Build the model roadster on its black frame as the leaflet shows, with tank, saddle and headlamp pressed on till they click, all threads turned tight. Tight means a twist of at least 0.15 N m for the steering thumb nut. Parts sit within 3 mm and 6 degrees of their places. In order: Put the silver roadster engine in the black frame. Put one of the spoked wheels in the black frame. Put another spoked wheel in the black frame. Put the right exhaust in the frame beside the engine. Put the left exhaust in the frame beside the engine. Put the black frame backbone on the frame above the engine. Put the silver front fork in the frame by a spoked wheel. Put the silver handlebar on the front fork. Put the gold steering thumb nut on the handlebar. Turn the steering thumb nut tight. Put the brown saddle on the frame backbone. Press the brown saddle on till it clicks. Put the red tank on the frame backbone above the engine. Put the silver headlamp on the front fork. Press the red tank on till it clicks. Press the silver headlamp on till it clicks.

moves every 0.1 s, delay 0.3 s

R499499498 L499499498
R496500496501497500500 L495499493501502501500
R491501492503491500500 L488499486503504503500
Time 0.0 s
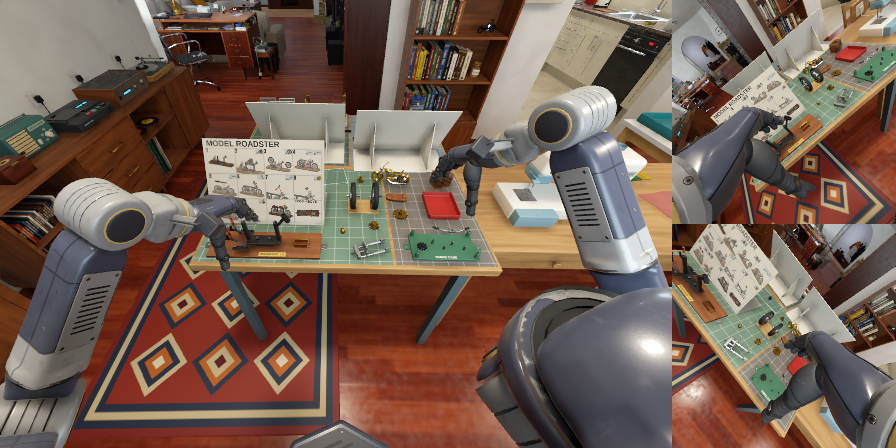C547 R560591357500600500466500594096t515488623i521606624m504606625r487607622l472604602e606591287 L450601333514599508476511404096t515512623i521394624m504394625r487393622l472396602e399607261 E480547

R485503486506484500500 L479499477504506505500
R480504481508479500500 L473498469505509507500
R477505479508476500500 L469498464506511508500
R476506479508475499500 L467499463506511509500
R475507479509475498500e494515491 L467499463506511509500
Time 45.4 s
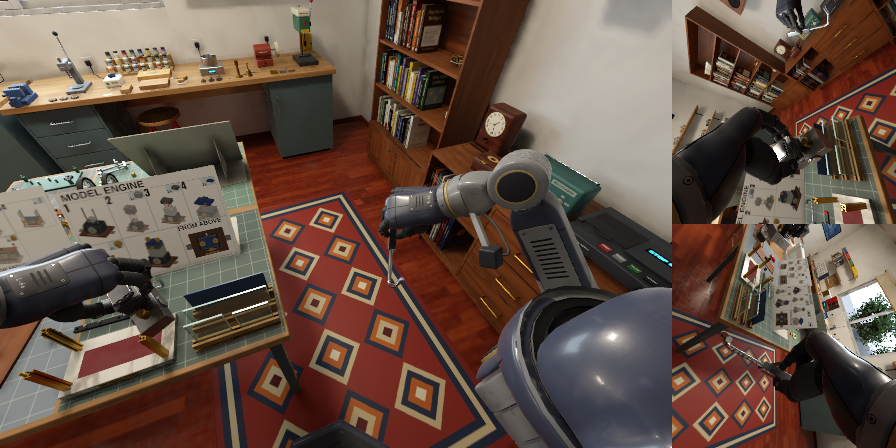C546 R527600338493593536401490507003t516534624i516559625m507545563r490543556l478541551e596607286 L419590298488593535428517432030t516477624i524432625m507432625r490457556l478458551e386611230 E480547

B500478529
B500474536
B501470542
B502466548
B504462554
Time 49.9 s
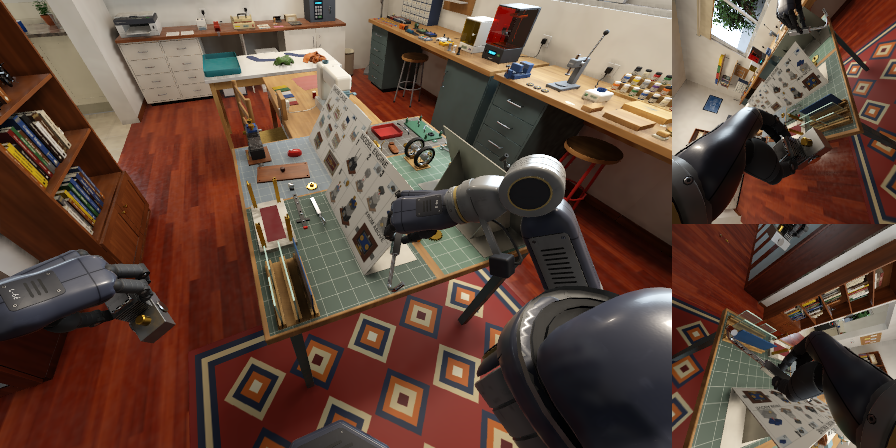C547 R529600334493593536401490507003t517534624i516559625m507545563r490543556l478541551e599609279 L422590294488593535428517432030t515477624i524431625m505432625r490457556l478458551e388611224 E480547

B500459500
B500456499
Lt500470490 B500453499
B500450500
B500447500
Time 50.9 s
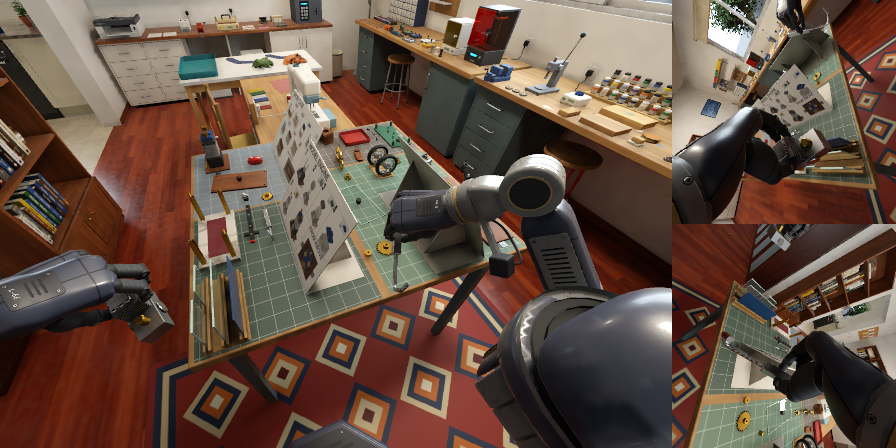C547 R529600334493593536401490507003t515534624i516559625m507545563r490543556l478541551e596609278 L421590294488593535428517432030t514477624i524432625m505432625r490457556l478458551e385611223 E480547

B500435499
B500433499
B500432500
B500431500
B500431499
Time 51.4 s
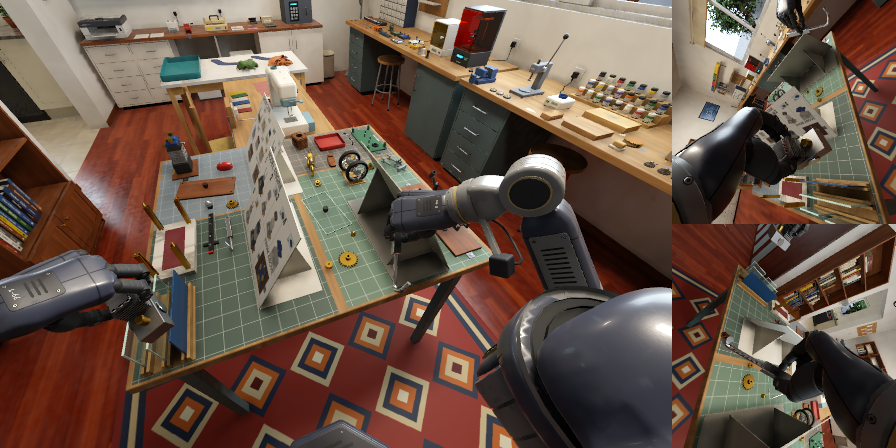C547 R529600334493593536401490507003t515534624i516559625m507545563r490543556l478541551e599609279 L421590294488593535428517432030t514477624i524432625m505432625r490457556l478458551e388611224 E480547

B500430499
B500430500
B500429500
B500429499
B500430499
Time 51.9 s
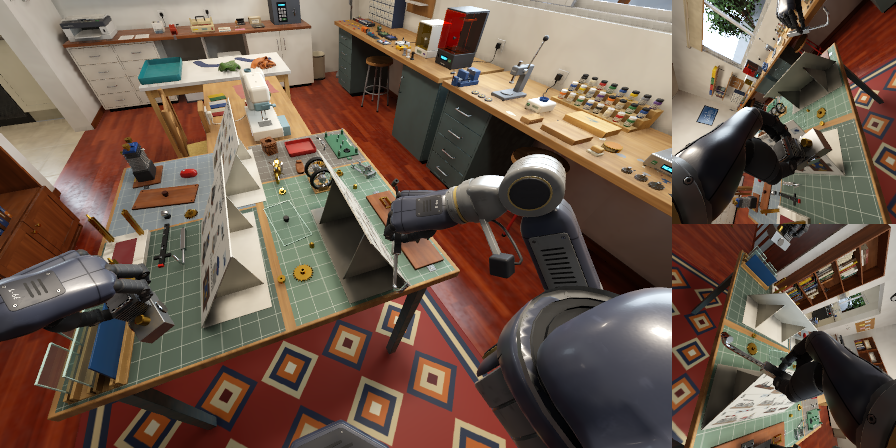C547 R529600334493593536401490507003t515534624i516559625m507545563r490543556l478541551e595609277 L421590294488593535428517432030t514477624i524432625m505432625r490457556l478458551e384611223 E480547

B500431500
B500431500
B500432499
B500434499
B500435500
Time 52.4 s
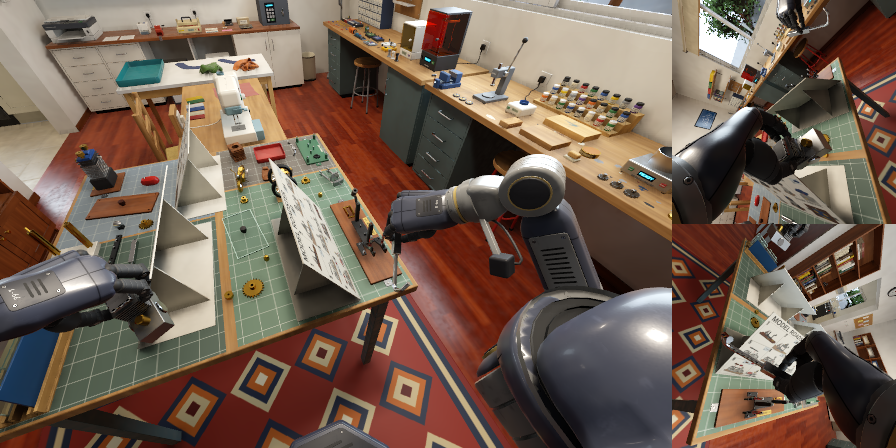C547 R529600333493593536401490507003t515534624i516559625m507545563r490543556l478541551e599609279 L421590294488593535428517432030t514477624i524432625m505432625r490457556l478458551e388611224 E480547

B500437500
B500439500
Lt502470490i498513496m501517493 B500440499
B500442499
B500445500
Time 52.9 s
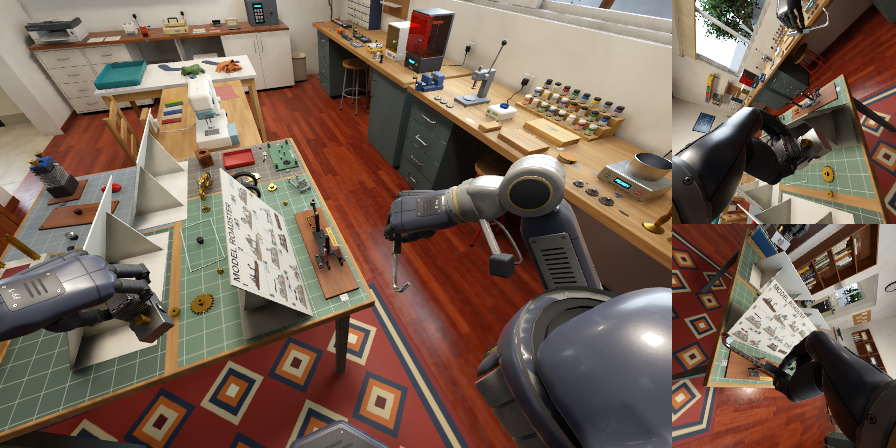C547 R529600333493593536401490507003t515534624i516559625m507545563r490543556l478541551e598609278 L421590294488593535428517432030t514477624i524432625m505432625r490457556l478458551e388611224 E480547

B500448500
B499451500
B499454499
B500456499
B501459500
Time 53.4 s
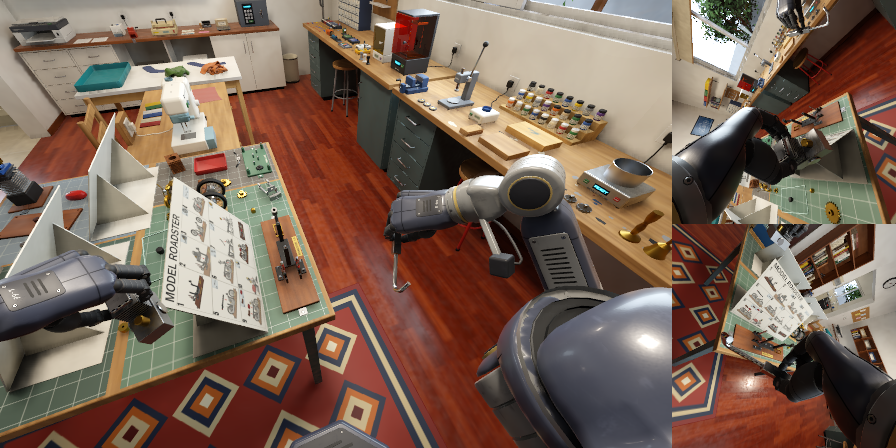C547 R529600333493593536401490507003t515534624i516559625m507545563r490543556l478541551e598609278 L421590294488593535428517432030t514477624i524432625m507432625r490457556l478458551e387611224 E480547

B500463500
B500466500
Lt503470490 B500470500
B500474500
B500477500
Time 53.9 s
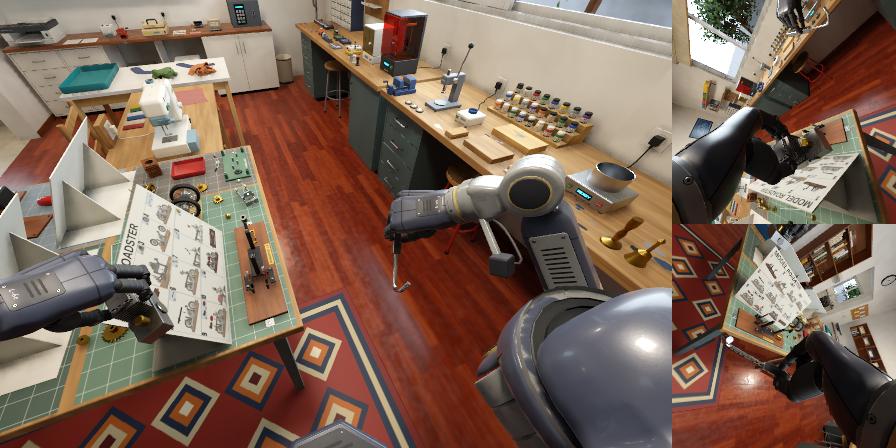C547 R529601333493593536401490507003t515534624i516559625m507545563r490543556l478541551e598609278 L421590294488593535428517432030t514477624i524432625m507432625r490457556l478458551e387611224 E480547

B500480500
B500485500
B500489500
B500493500
B500496500
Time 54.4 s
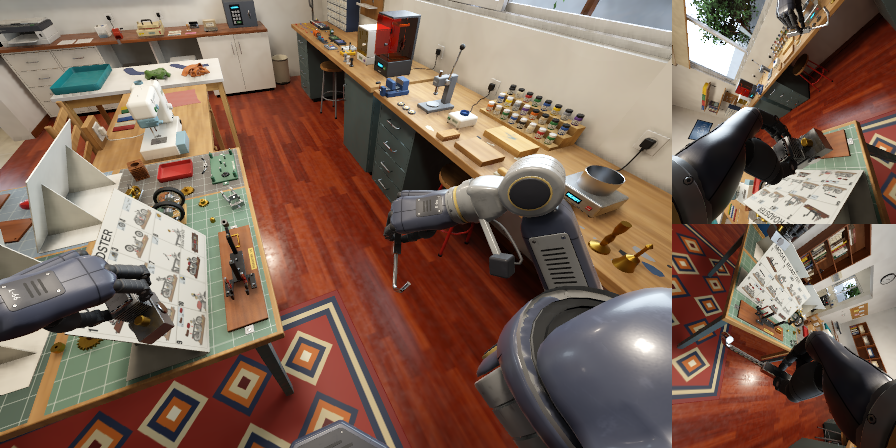C547 R529600333493593536401490507003t515534624i516559625m507545563r490543556l478541551e598609278 L421590294488593535428517432030t515477624i524432625m507432625r490457556l478458551e387611224 E480547

hold
hold
hold
hold
hold
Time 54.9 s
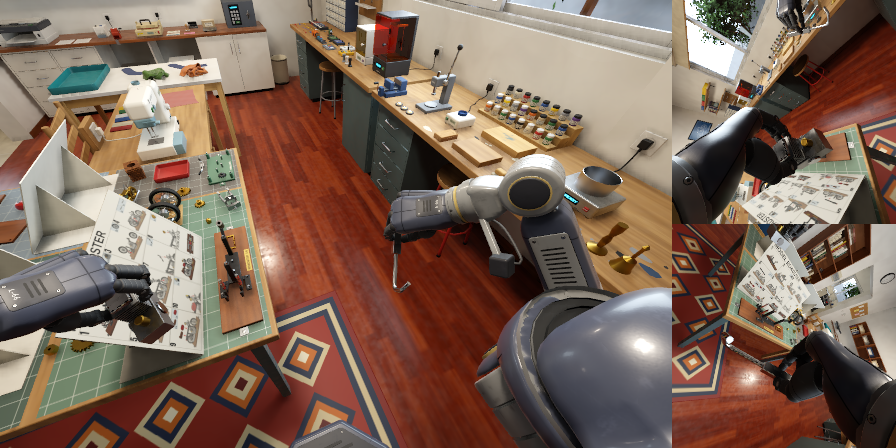C547 R529600333493593536401490507003t515534624i516559625m507545563r490543556l478541551e599609279 L421590294488593535428517432030t515477624i524432625m507432625r490457556l478458551e388611224 E480547

hold
B500497504
B500492511
B500487518
Lt504470490m498517493 B501483524
B501479530
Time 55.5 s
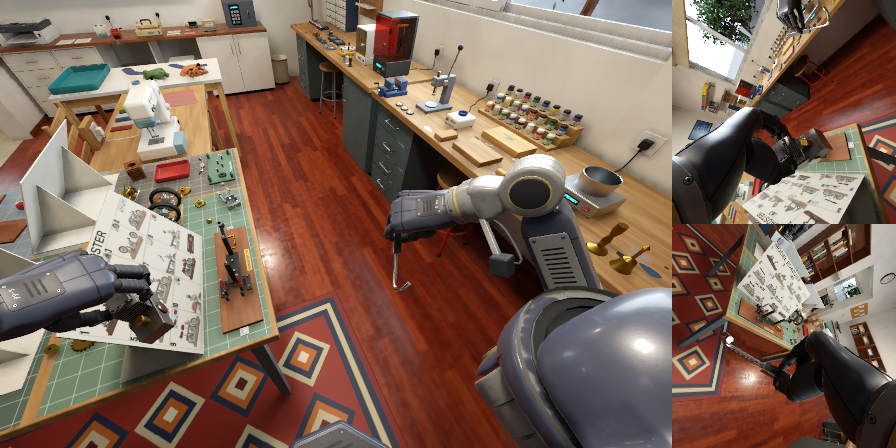C547 R529600334493593536401490507003t515534624i516559625m507545563r490543556l478541551e599609280 L422590294489593535428517432030t515477624i524432625m507432625r490457556l478458551e389611224 E480547

B501474536
B501470542
B502466548
Lt501469490m500516493 B503463553
B503459558
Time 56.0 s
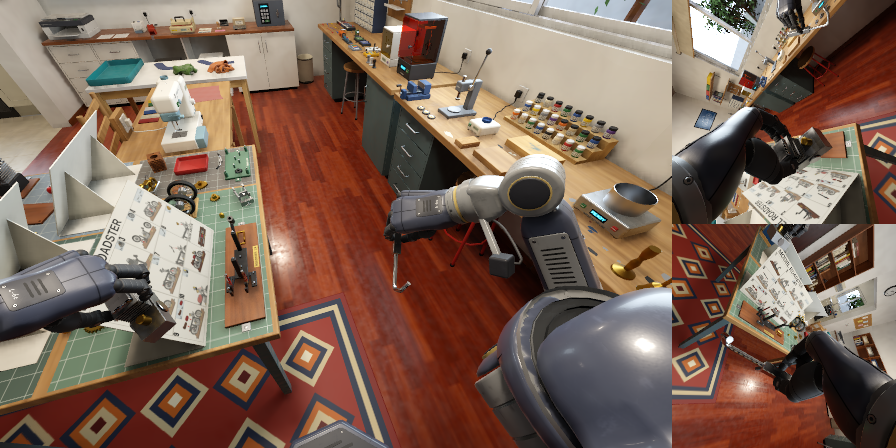C547 R529600334493593536401490507003t515534624i516559625m507545563r490543556l478541551e600609281 L422590294489593535428517432030t517477624i523432625m505433625r490457556l478458551e390611223 E480547

B503456563
B503453567
B504450571
B504448574
Lt500469490 B505446577
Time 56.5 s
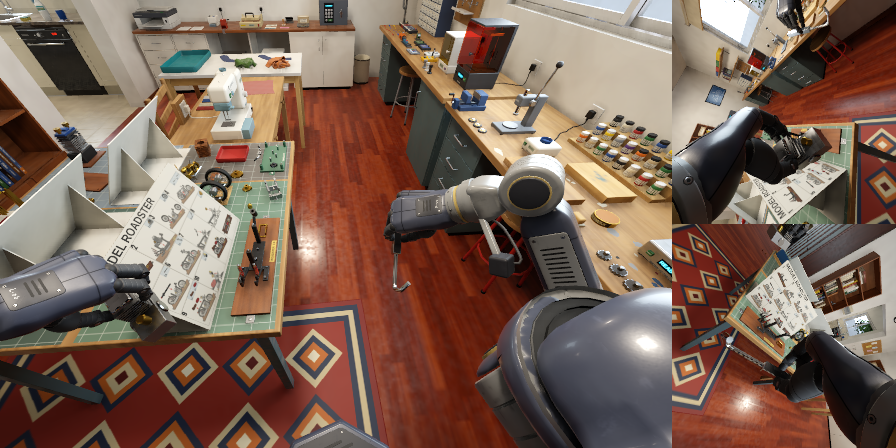C547 R529600334493593536401490507003t515534624i516559625m507545563r490543556l478541551e600609283 L421590294488593535428517432030t516477624i523432625m505433625r490457556l478458551e391611222 E480547

B505444579
B505442581
B505442582
B505442583
B505442583
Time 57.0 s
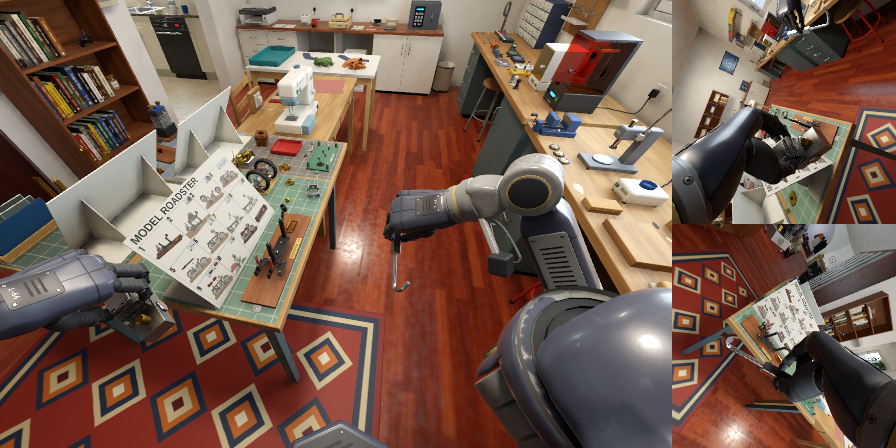C546 R527600335492593537401489507003t515534624i516559625m507545563r490543556l478541551e595608288 L419589295488592536428517433030t516477624i523432625m505432625r490457556l478458551e386612225 E480547

B505442583
B505443582
B505444580
B505445578
B504446576
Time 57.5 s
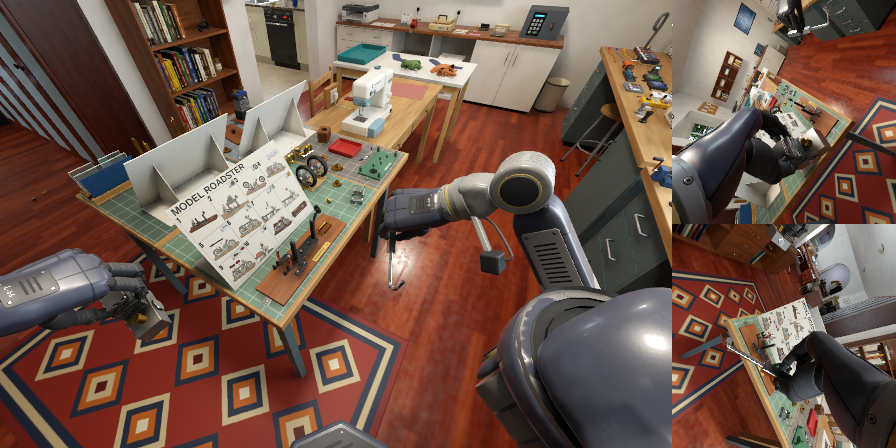C547 R526600335493593536401490507003t515534624i516559625m507545563r490543556l478541551e595607283 L418590295489593535428517432030t515477624i523432625m505432625r490457556l478458551e385612225 E480547

B504448574
Lt500469490 B504451570
B504453566
B503456562
B503460557
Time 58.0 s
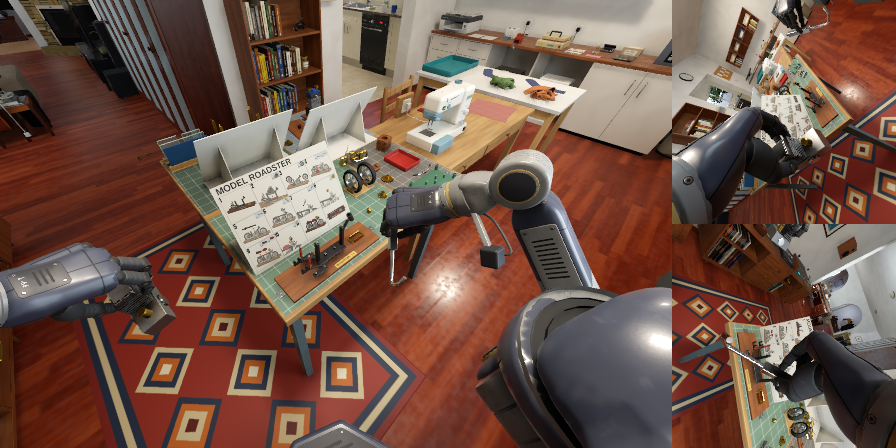C546 R528600339493593537401490507003t515534624i516559625m507545563r490543556l478541551e597608291 L420590299488593535428517432030t515477624i523432625m505432625r490457556l478458551e388611230 E480547

B502464552
B502468547
B502471541
B501475534
B500480528
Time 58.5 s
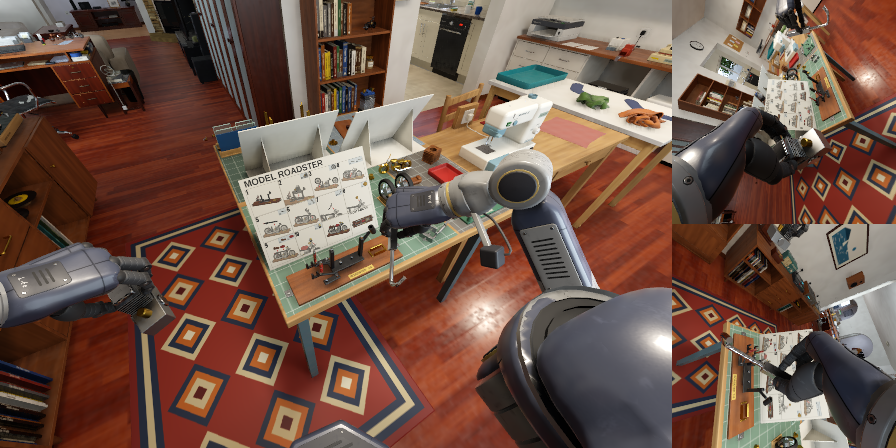C546 R527600338493593537401490507003t515534624i516559625m507545563r490543556l478541551e597607289 L420590299488593535428517432030t515477624i523432625m505432625r490457556l478458551e387611230 E480547

B500484523
B501489516
B500494509
B501497502
B504494496
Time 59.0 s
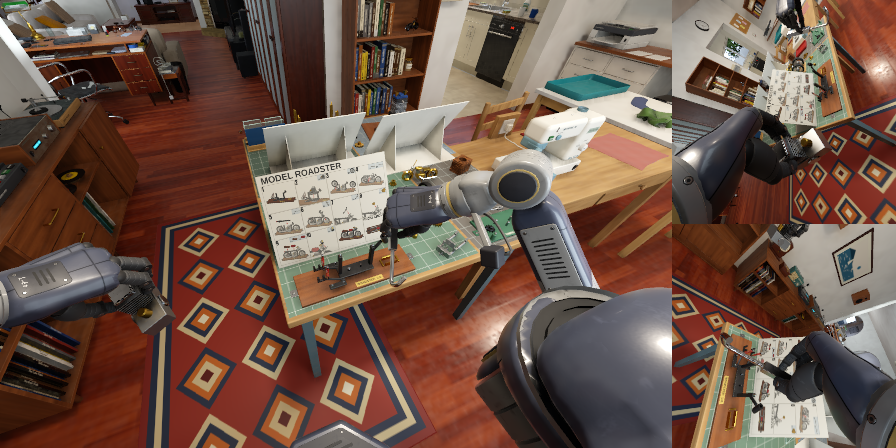C546 R527600338493593537401490507003t515534624i516559625m507545563r490543556l478541551e596607287 L420590299488593535428517432030t515477624i523432625m505432625r490457556l478458551e385611231 E480547

B510486490
Rt503518493i504481492 B516476484
B521468478
B526461473
B530455469
